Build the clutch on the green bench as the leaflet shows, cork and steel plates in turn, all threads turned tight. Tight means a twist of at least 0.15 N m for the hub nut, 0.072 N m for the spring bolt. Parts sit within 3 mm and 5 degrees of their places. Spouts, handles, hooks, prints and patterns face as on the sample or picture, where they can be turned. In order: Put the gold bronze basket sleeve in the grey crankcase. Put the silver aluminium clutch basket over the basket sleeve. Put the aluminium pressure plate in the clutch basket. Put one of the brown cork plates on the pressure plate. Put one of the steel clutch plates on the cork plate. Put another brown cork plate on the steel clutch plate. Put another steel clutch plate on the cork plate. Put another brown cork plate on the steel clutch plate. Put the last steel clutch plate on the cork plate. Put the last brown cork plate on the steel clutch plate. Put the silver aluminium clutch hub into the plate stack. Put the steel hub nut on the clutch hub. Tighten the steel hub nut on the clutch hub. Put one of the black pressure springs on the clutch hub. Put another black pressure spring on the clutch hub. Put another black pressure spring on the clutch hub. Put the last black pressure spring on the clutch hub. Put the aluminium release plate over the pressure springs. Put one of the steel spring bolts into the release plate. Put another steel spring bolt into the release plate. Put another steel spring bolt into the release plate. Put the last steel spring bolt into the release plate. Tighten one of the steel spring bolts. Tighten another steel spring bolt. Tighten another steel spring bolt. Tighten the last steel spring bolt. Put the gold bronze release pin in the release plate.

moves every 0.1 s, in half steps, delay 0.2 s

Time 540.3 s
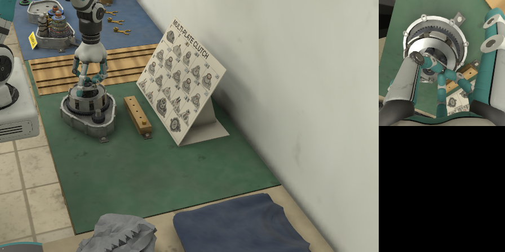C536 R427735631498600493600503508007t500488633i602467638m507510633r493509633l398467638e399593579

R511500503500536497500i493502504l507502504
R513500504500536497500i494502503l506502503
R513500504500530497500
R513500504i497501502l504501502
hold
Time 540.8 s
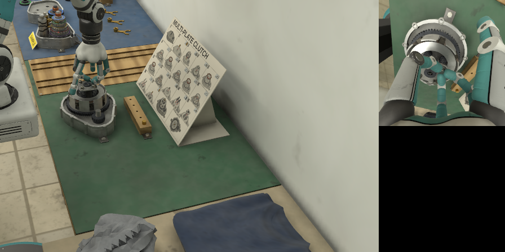C536 R427735631497600493597501477007t500488633i592470643m507509633r493509633l407470643e399593579

R513500504
hold
R511500503t500510492m495493493r506493493
R506500500t500501500i501500500m500500501r501500500l499500500
R501500499t500499500m500501500r500501500
R497500497m501501500r499501500
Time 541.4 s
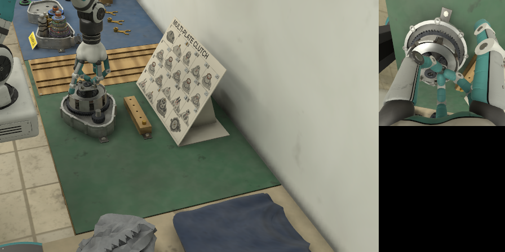C536 R427735631497600493596501471007t500487633i590471645m507509632r493508633l411471645e399593579

R497500497t500499500m501502500r499502500
Rt500498500
Rt500496500m502503500r497504500
Rt500495500r496504500
Rr496504501
R497498497500492500500t500497500
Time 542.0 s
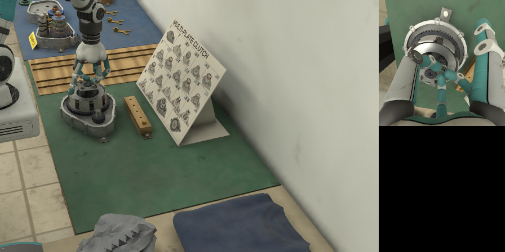C536 R427735631497600493596500470011t500485633i591471645m508511633r492510632l410471645e399593579

R497498497501478501500r498502501
R499498499501468501500t500501500r498501501
R500498497501466501500t500501500i522492484r501501500l477493484
R499498499501464501500t500503498i520493485m499498498r503498498l479493486
R500498497501464504500t500506496i512496492m497496497r505495496l488496492
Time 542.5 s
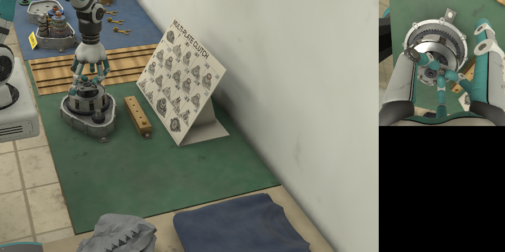C536 R427735631498600493599501484019t500481633i591471645m509512632r488514633l410471645e399593579

R500498497500472503500t500507495i497501502m496495496r505494495l505501503
Rt500505497m497497497r503496497l506502505
Rt500497503i506498495m502504502r498503502l493498494
Rt500495505m503505503r497504504
Rm503505504r497504504
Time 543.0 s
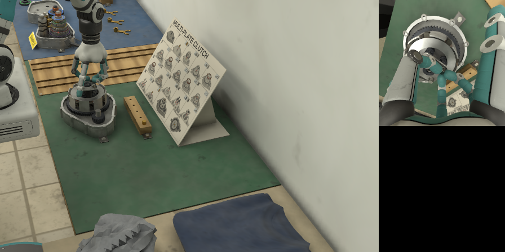C536 R427735631498600493599503510008t500488628i604466637m507509630r493510629l397466637e399593579

Rt500501502m499498502r501499502
Rt500504501m497496500r503496500
Rt500505500m496495499
Rt500505500m499499499r503495500
Rt500500499r502498500
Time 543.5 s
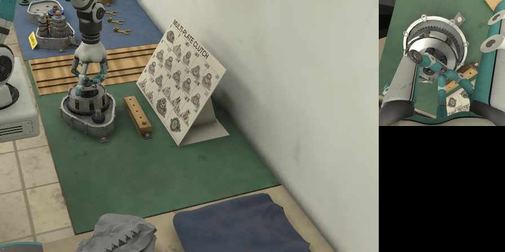C536 R427735631497600493599503509013t500486633i611464631m509512634r491512633l387464629e399593579

Rt500507494i500500499m495492493r504495495l502501502
Rt500513488i497501502m491487488r507490489l506502505
Rt500518483i494502505m488483483r510486484
R500500497i494502505l506502505
R503500497t500518484i496501503r510486485l506502505
R504500499501508499500i498501502l506502505
